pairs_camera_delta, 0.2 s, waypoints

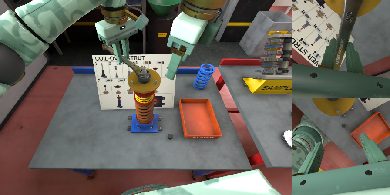R 78 -82 322, -10 55 83, 50 -70 52, 70. L -81 -140 445, 0 60 80, -71 56 -42, 19. Base. Head -10 53. Camera 644, 0 -60 -80

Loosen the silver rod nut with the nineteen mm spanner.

L: position x=-1 y=+0 z=-1 rotation rx=+0.0 ry=-0.4 rz=-0.7 grip=-19 | base forward=+0 left=+0 turn_left=+0.0 | head pan=+0.1 tilt=+0.1
